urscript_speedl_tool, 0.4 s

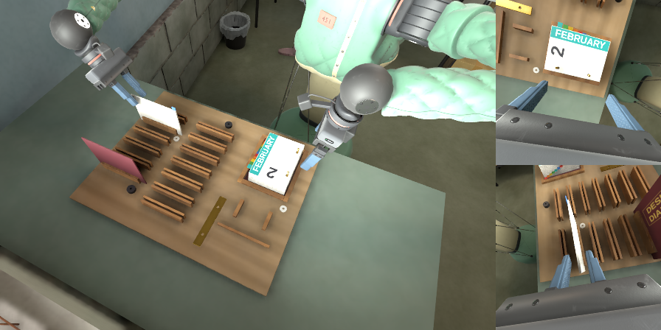R -297 576 580, 55 79 -25, -41 0 -91, 29. L 174 551 400, -22 97 10, 41 0 91, 110. Base. Camera 1530, 2 85 53, 100 -2 0

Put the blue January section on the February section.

speedl(in_tool([0.000, 0.000, 0.000, 0.00, 0.00, 0.00]), a=5) # right
rq_move(255) # right
speedl(in_tool([0.000, 0.000, 0.000, 0.00, 0.00, 0.00]), a=5) # left
rq_move(0) # left
set_base([0.000, 0.000, 0.000])
